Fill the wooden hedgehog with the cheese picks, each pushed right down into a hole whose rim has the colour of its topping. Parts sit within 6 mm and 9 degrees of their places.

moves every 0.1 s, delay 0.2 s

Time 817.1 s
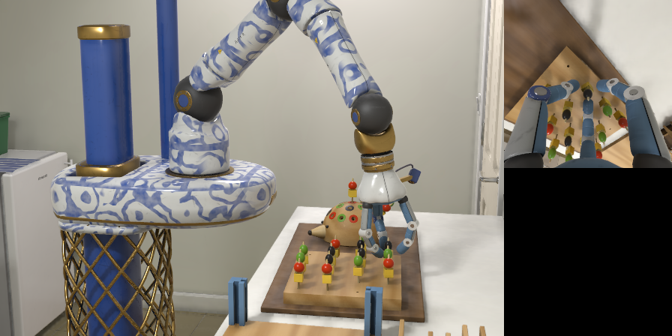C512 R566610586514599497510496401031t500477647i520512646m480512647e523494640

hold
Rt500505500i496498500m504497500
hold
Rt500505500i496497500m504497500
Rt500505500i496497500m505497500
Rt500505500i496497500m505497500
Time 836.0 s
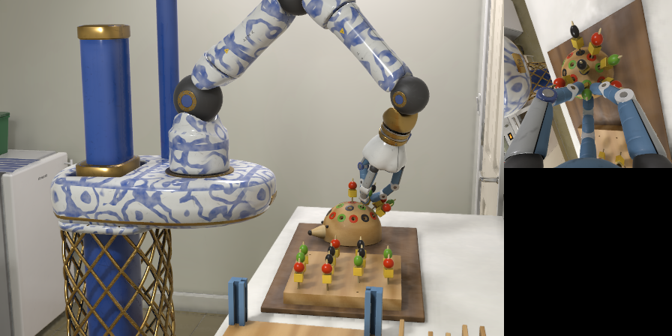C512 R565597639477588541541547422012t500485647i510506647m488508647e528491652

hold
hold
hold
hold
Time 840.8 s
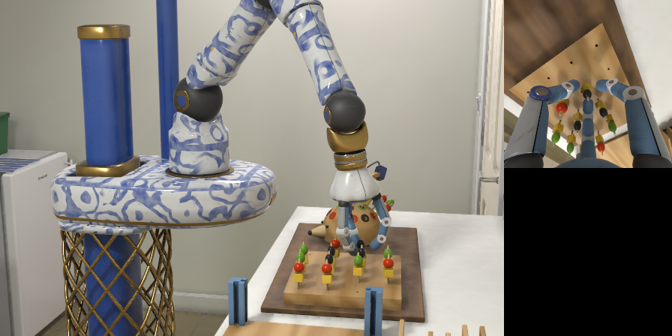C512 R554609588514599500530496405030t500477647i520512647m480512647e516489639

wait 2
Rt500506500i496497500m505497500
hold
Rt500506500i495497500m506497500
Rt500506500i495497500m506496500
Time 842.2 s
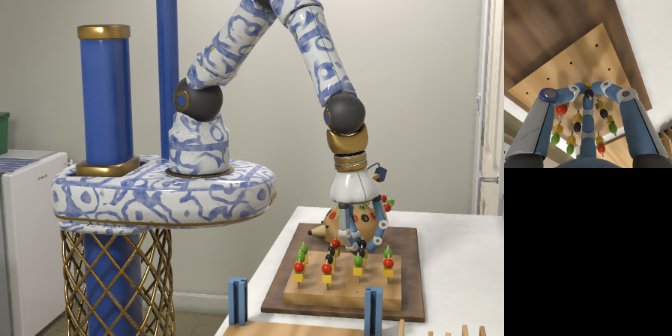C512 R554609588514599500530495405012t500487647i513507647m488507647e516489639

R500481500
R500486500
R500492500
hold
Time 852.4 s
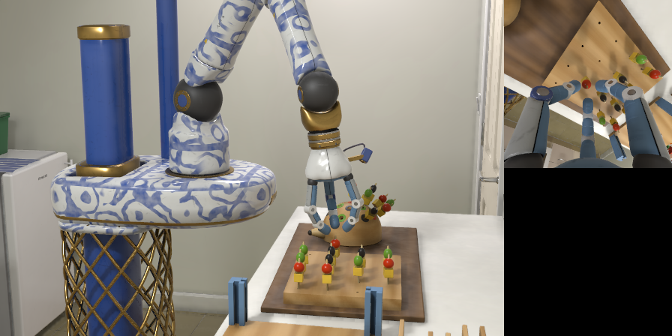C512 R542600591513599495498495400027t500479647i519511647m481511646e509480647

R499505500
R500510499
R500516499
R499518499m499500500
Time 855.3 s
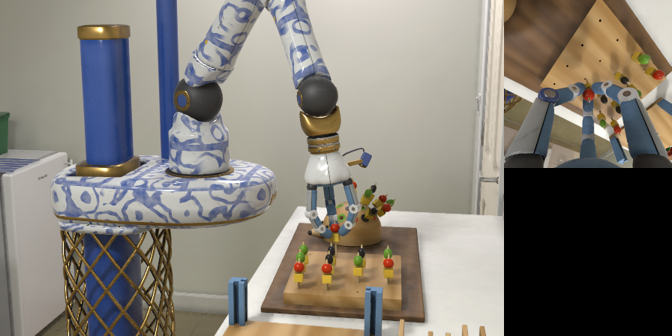C512 R541601590513599495498495400014t500487647i513508646m485509646e509481646

hold
hold
R500495501
R501490501500501499500
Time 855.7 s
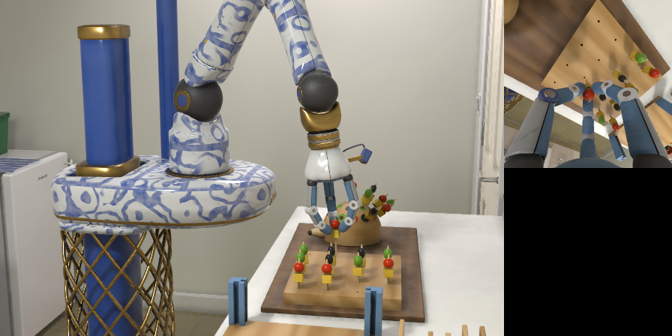C512 R541600590513599495498495400014t500487647i513508646m485509646e508480646

R503487504499503496500
R505484508499504494500
R509478516498505491500
R514474523498506488500
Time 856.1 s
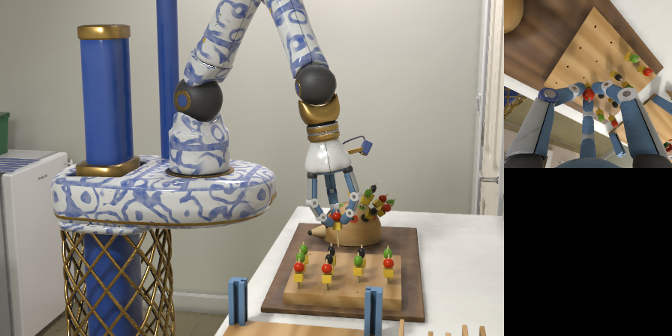C512 R543595592518598493494494400014t500487647i513508646m485509646e505477650

R515474529498508487500
R516477532497509486500
R516480534496510486500
R515483536495511487500t500506497i495498498m506494496
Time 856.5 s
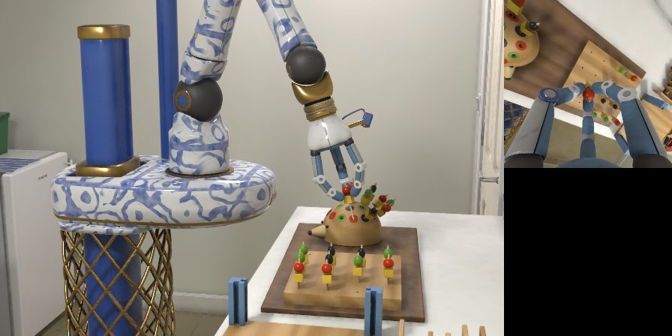C512 R550583604536592486481492402014t500487647i513508646m485509646e493469661

R514486537494511488500
R514487537493510489500
R511491528494507492500
R505496518496504497500
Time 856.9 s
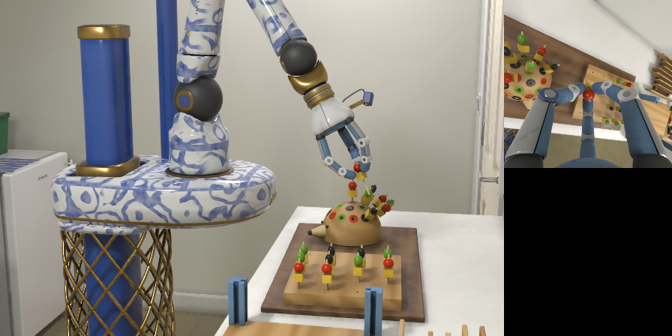C512 R557577617547584473465489407014t500487646i513508646m485508646e484466670

R502499512497503500500
R503498512497503500500e497499503
R504497512497503499500e493504505
R503498512496503499500e494504503
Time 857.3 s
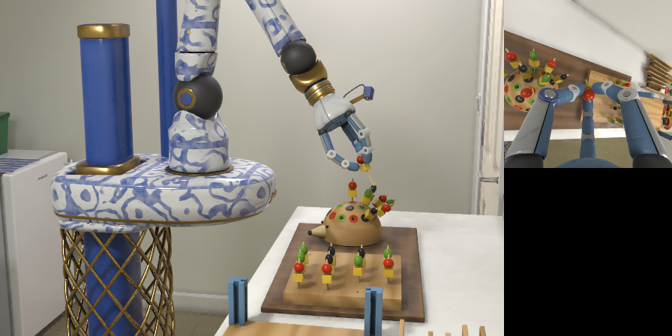C512 R559575625549579463458484410014t500487646i513508646m485508646e481464674

R503497511496503499500
R506498521493504499500
R509498535488506500500
R509499545486508502500i496496498m507495497
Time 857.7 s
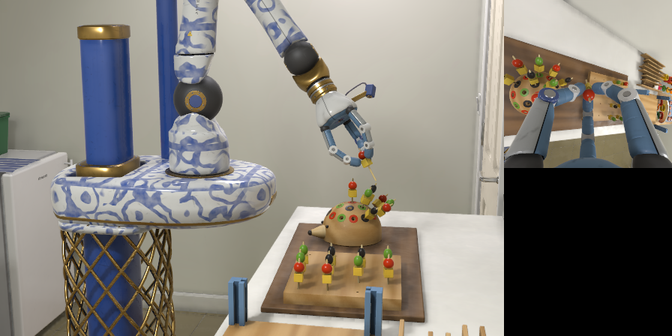C512 R561574630548576456454479414014t500487646i513508646m485508646e479465676

R508501548485508504500
R506505549486509506500
R504509549489509507500
R500514548491509508500
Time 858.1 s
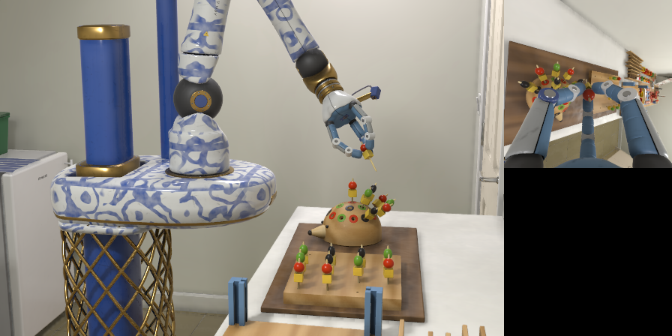C512 R564574650539567436446460426014t500487646i513508646m485509646e489467681

R497519545493508508500
R496524540495507509500
R494528533497506509500
R493529521498506509500
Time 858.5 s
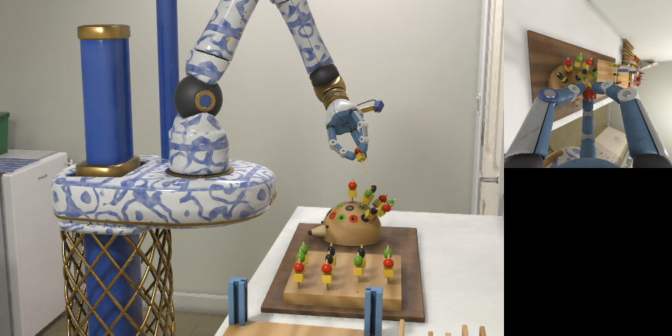C512 R564581670522561424443445439014t500487646i513508646m485509646e507474694

R493527508499506508500
R495523498499506506500
R497519492499506504500i496498498m508495496
R499514490499504503500
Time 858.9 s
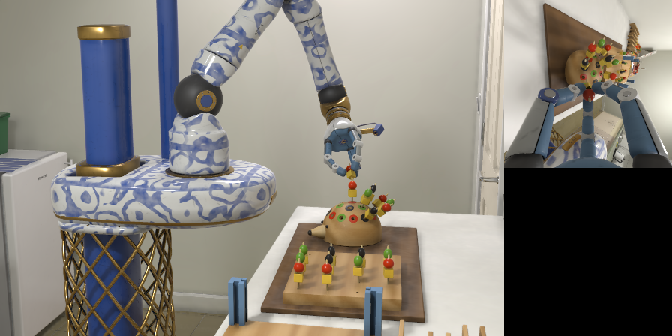C512 R560594678507561421445436446014t500487646i513508646m485509646e521484702

R499509490
R499505493
R499503496
R500502498
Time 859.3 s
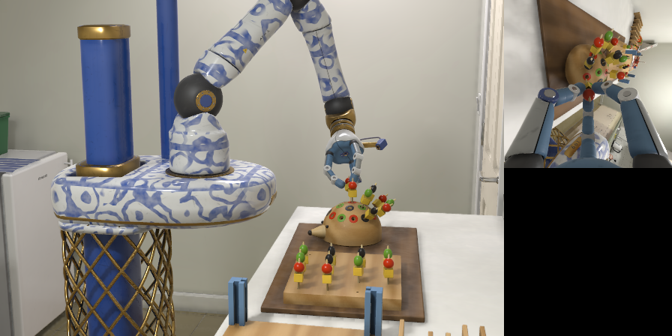C512 R559600674501560420445433450014t500487646i513508646m485509646e527489703

hold
hold
hold
R500500499499500500500e500501504
R501501497498501501500e502504505
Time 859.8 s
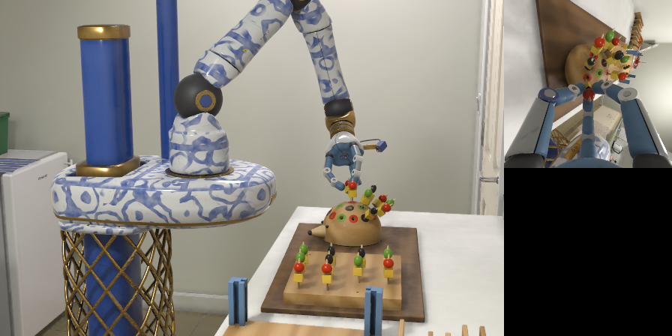C512 R559600673501560420445433450014t500487646i513508646m485509646e527490703

R501502496498501501500
R501503496498500500500
R500503496
R500503496499500500500
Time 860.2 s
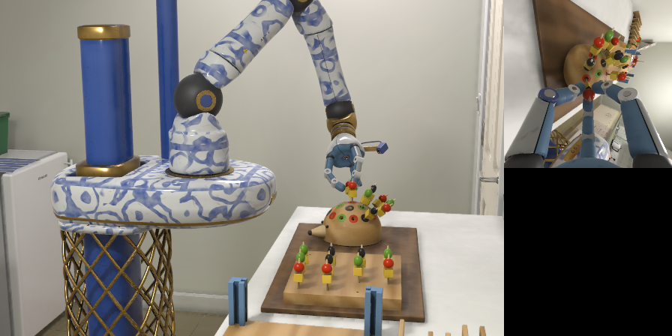C512 R560601672499558418445431452014t500487646i513508646m485509646e528491704

R500503496
R500503496
R499503495
R499503495
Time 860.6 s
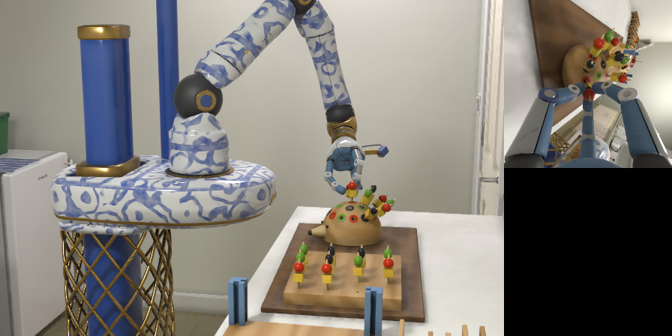C512 R560602670500556417445431453014t500487646i513508646m485509646e529492705

R500503495
R500503496
R499504496
R499504495
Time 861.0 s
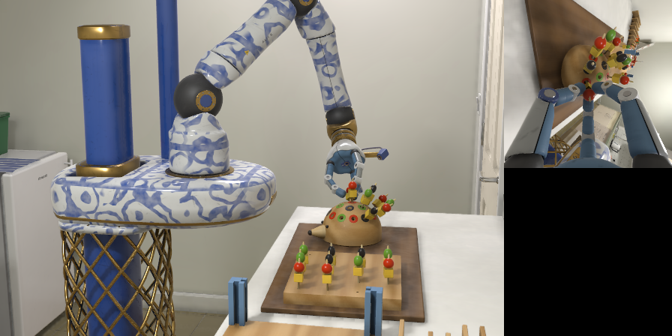C512 R559604669500557418445431453014t500487646i513508646m485509646e530493704

R500503496
R500502497
R500499500t499505498i496498499m507494496
R500499500
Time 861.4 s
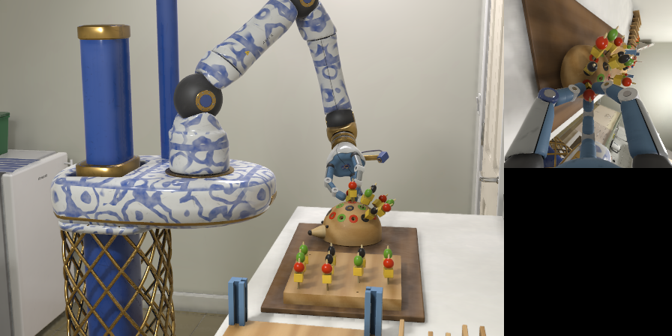C512 R559605667500556417445431453014t500487646i513508646m486509646e531494704

hold
hold
hold
hold
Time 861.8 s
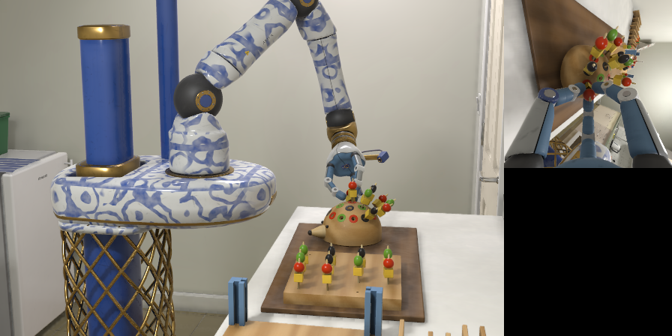C512 R559605667500557417445431453014t500487646i513508646m486509646e531494704

hold
hold
hold
hold
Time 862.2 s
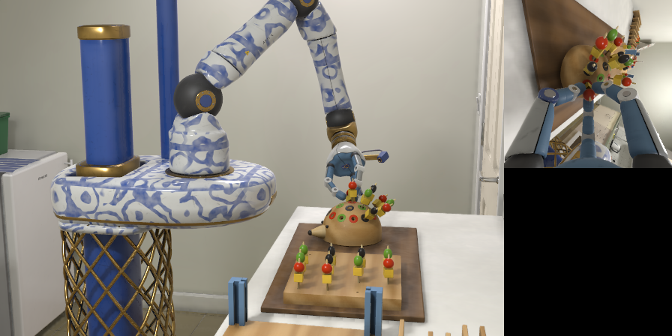C512 R559605667500557418445431453014t500487646i513508646m486509646e531494704

hold
hold
hold
hold
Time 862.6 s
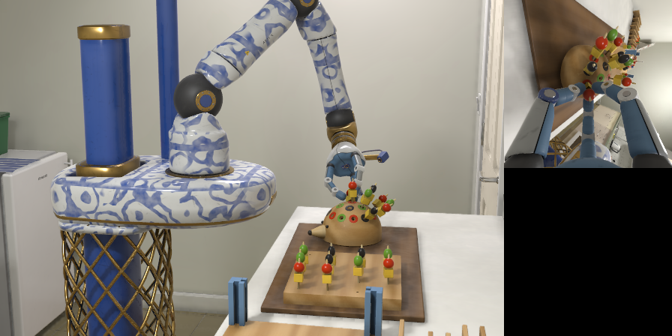C512 R559605667500557418445431453014t500487646i513508646m486509646e531494704

hold
hold
Ri496499498m506493496
hold
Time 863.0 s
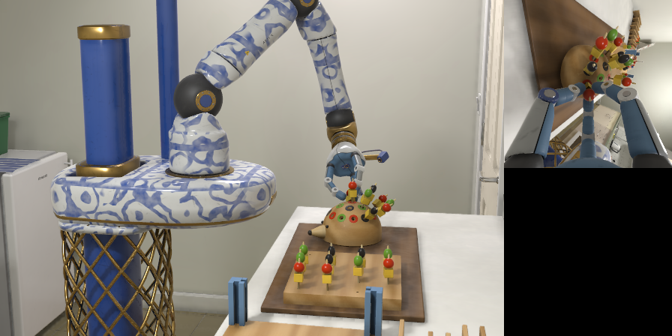C512 R559605667500557418445431453014t500487646i513508646m486509646e531494704

hold
hold
hold
hold
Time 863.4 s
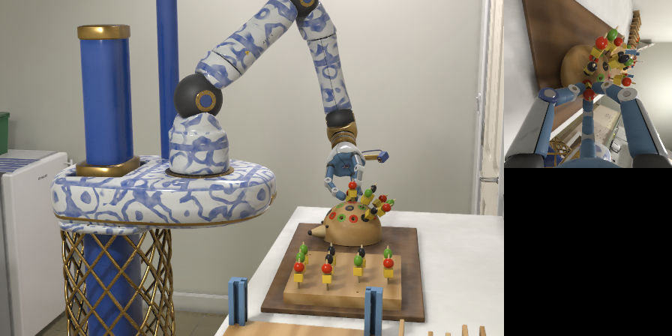C512 R559605667500557418445431453014t500487646i513508646m485509646e531494704

hold
hold
hold
hold
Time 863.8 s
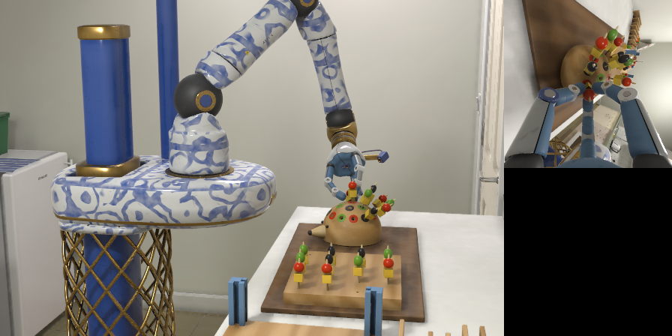C512 R559605667500557418445431453014t500487646i513508646m485509646e531494704

hold
hold
Rt500504498i497499499m505495497
Rt500501499i499500499m502498499
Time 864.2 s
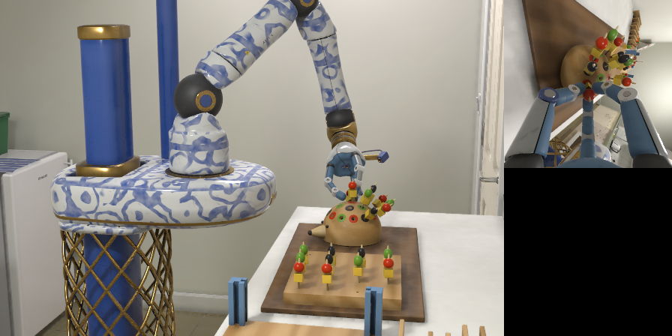C512 R559605667500557418445431453014t500487646i513508646m485509646e531494704

Rt500499500i501500500m499500500
Rt500499500i501501500m499501500
Rt500498500i502501500m498501500
Rt500497500i502502500m498501500
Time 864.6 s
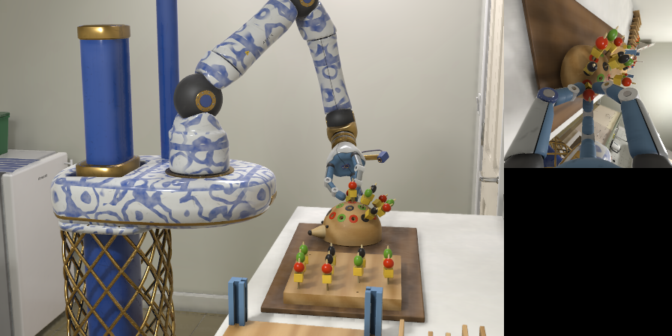C512 R559605667500557418445431453016t500486646i514508646m484509646e531494704

Rt500493500i504502500m496502500
hold
Rm498501500
Rm500499500
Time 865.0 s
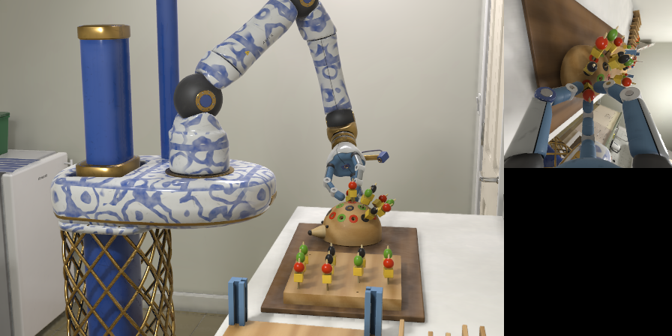C512 R559605667500556417445431453024t500481646i517510646m481511646e531494704

R500499501m501499500
R500496504
R500493509
R501490511
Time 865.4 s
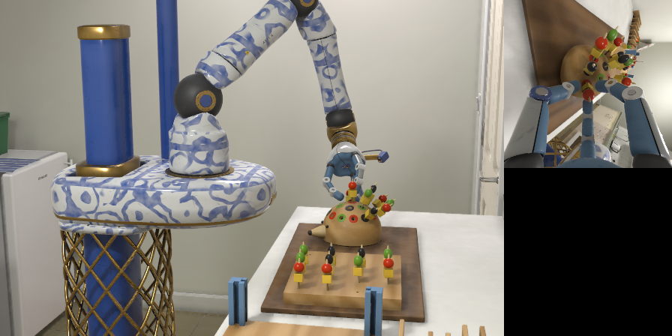C512 R559604668500557418445431453027t500478646i518511646m481511646e530493704

R503487511501500499500
R505487506502501498500
R507486498502502497500
R512483486502505495500
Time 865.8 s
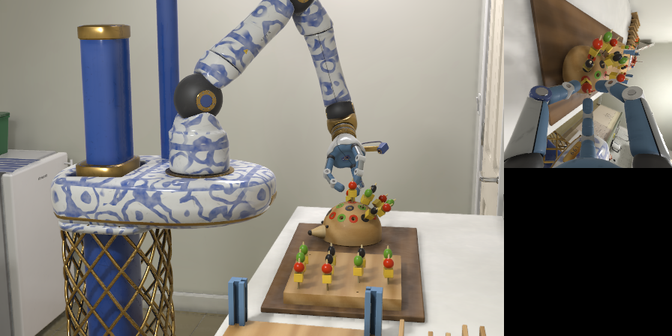C512 R561599672500558418444432452027t500478646i518511646m481511646e527490704

R516479475503508494500
R518479464505510494500
R518481457506511494500
R516483452507512493500
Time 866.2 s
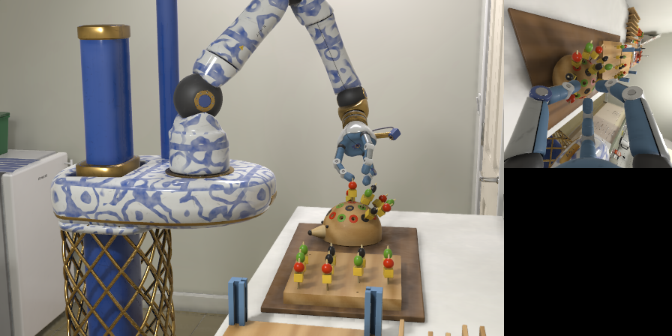C512 R567591662496562422434440455027t500478646i518511646m481511646e524485695

R513486450508511493500
R510489447508510493500
R508491447508510492500
R505494447508509492500
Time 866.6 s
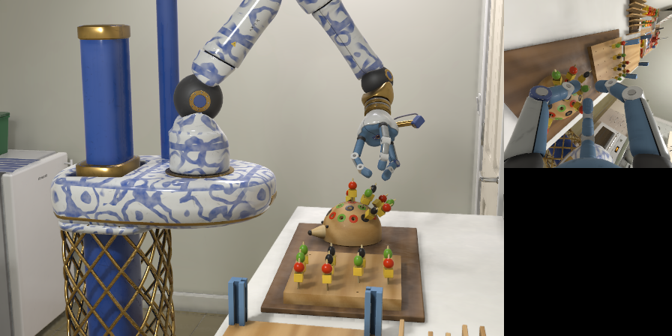C512 R572585643491570430422451461027t500478646i518511646m481511646e522482686

R502497447508508492500
R499499447507507493500
R497502447506506493500
R495505447506505492500
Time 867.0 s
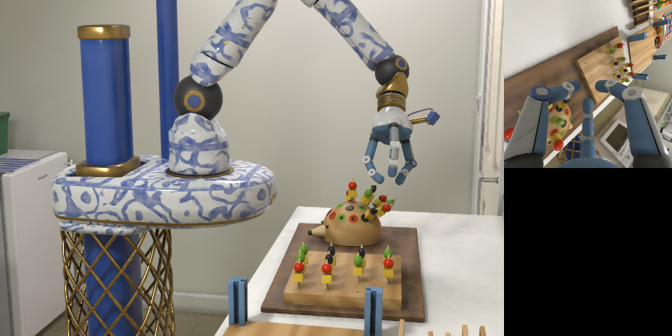C512 R574583619490579440412465467027t500478646i518511646m481511646e520480674

R493508448505504493500
R491511449504504494500
R489514452503504494500
R487518457503504495500
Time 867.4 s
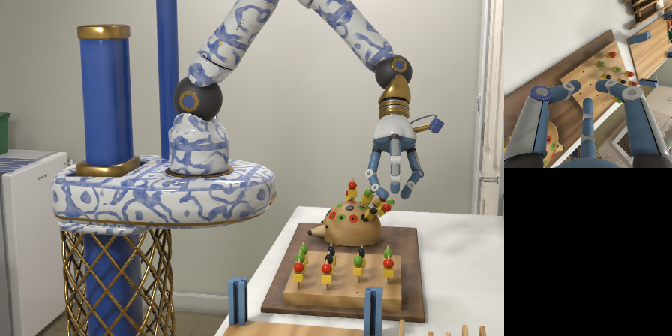C512 R570587594495585448407477472027t500478646i518511646m481511646e519482659

R487521464503502497500e505512478
R492520476502501498500
R495517488501500498500
R498512496501500499500
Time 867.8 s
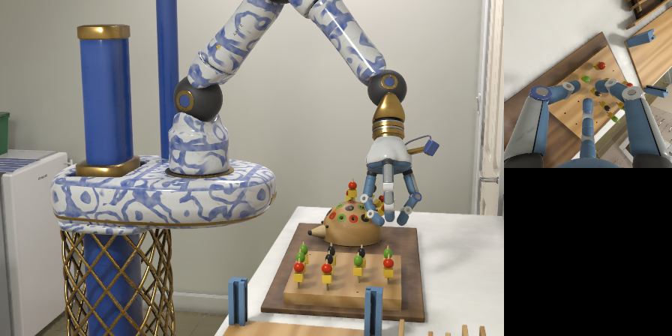C512 R565596578497588452404483476027t500478646i518511646m481511646e520487649

R499508499
R500506500
R500504501
hold
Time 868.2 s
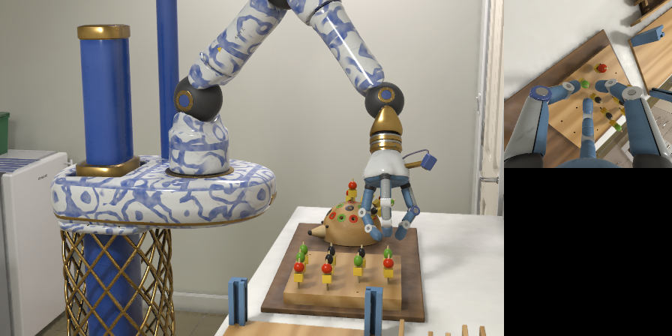C512 R565600577497588453404484476027t500478646i518511646m481511646e521488647

R500500500
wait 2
R500503499t500498500i502501500m499501500
R500508497
R500513495
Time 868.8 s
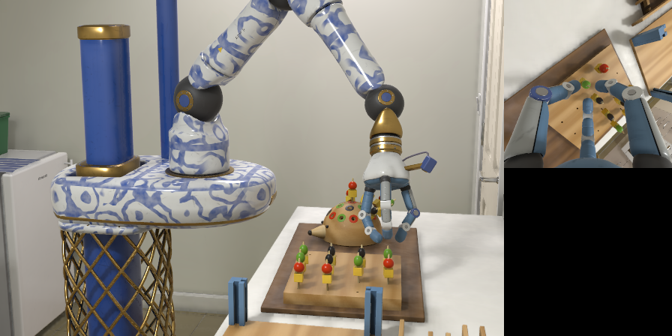C512 R565601577497588453404484476027t500478646i519511646m481511646e522489647

R499516494
R499515494
R499511496
R500506498
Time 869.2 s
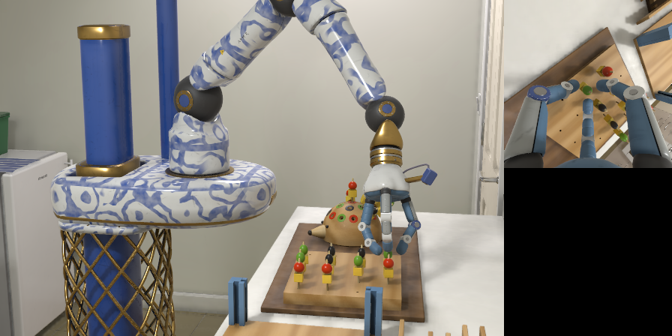C512 R564607574497588453404484476030t500476646i520512646m480511646e525493644

R500503499
hold
hold
hold
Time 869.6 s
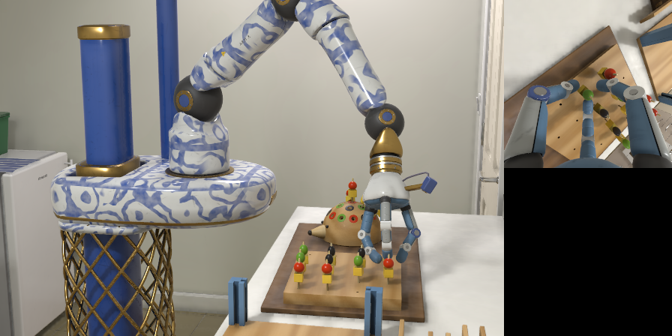C512 R564609573497588453404484476030t500476646i520512646m480511646e526494643

Rt500505500i496498500m504498500
hold
Rm504498500
Rt500505500i496498500m504498500
Ri496498500m504498500
Rt500504500i496498500m504498500
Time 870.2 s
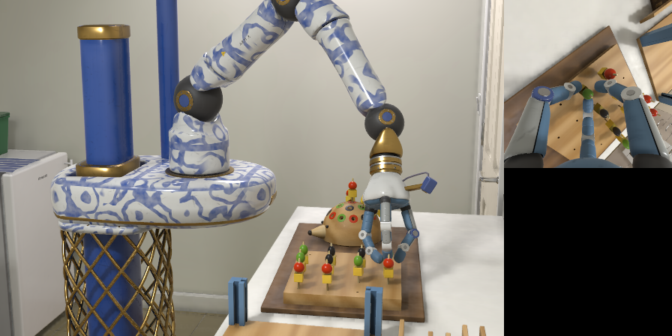C512 R564609573497588453404484475022t500481646i517510646m484509646e526494643

Rt500499500i496497500m499500500
Rt500502499i499499499m502498499
Rt500505498i495497497m506495497
Ri497498498m506496497
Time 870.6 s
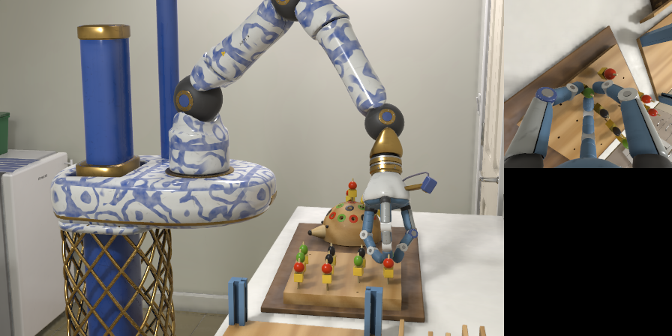C512 R564609573497588453404484475017t500483647i513508647m485509647e526494643

R500498500
R500493500
R499486500
R499481500
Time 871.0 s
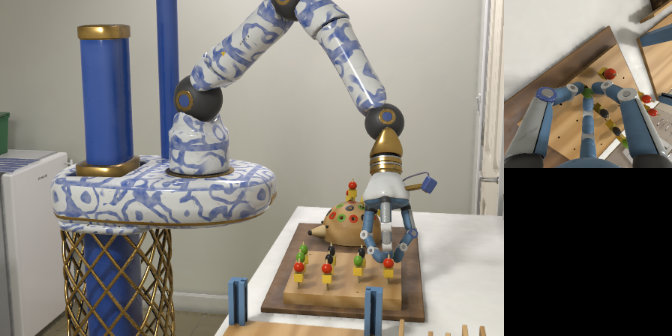C512 R564609573497588453404484475015t500484647i513508646m486508646e525494644

R500481500
R500486500
R500492499
hold
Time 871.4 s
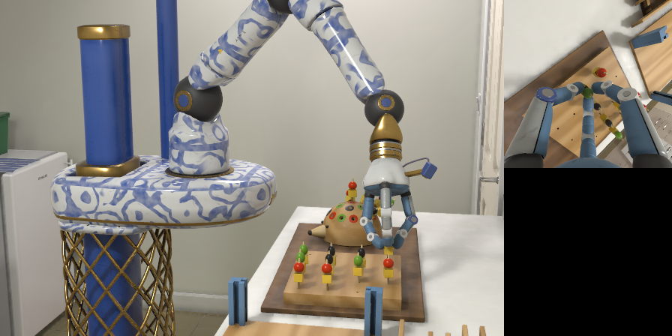C512 R564602574498588453404484476015t500484647i513507646m487508646e522490644

hold
Ri496499498
hold
R500497501m505496498
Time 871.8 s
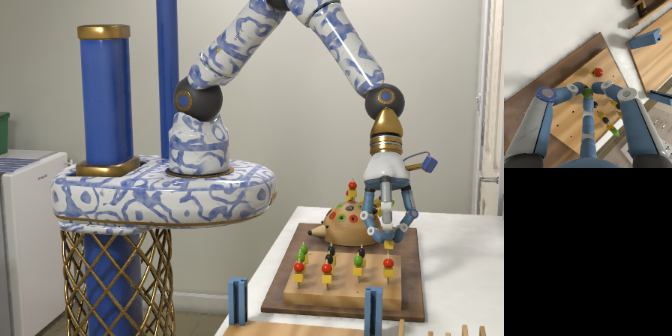C512 R564600573497588453404484476015t500484647i513507646m487508646e521489644

R500493501t500505498i497498499
R500489503499500500500m505495497
R500486506m506495497
R500484515498500501500
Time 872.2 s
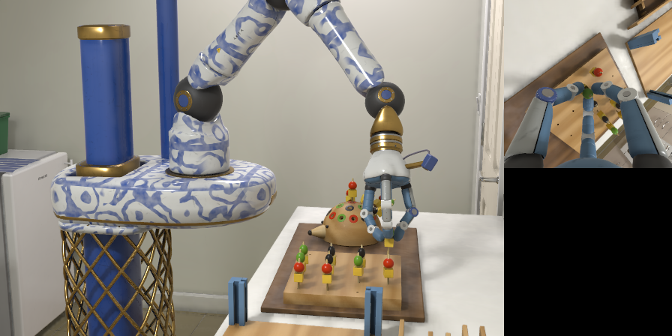C512 R564598574497588452404484476014t500485647i512508646m486508647e520488645

R500480525498499503500
R500478535498498504500e493484527
R500479543498497504500i496498498e491484530
R500481548497496505500e489485530
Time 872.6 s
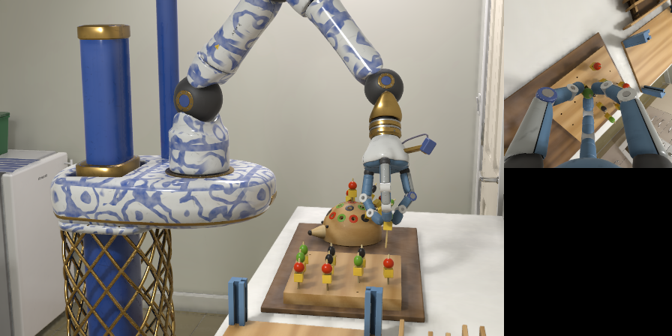C512 R564590582496587450405481475014t500485647i512507646m487508647e517482654

R499483550496495506500e489486529
R499485551496494506500
R500486552495492505500
R500488553494491504500
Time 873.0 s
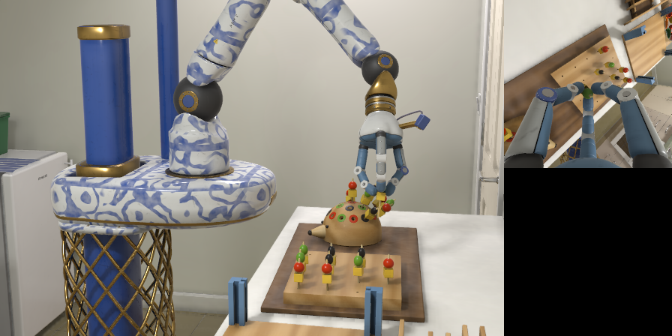C512 R565583600494584446408475470014t500485647i512507646m487508647e513477664

R499490552493490504500
R499492552493488503500
R499494553493487502500
R498496553493486502500
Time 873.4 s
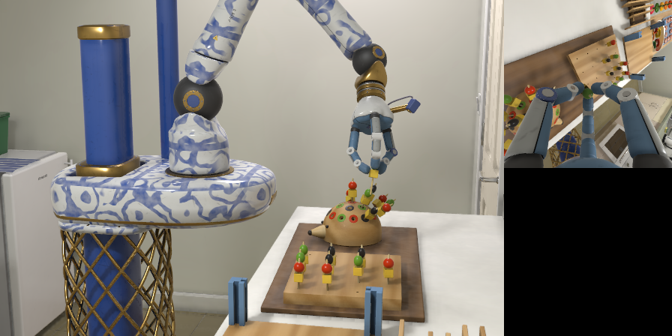C512 R565577623497579438415466461014t500485647i512507646m487508647e507473674

R498498552494485501500
R497503550495485501500
R496509546496485502500t500506497i498498499m506494496
R496514536498487503500
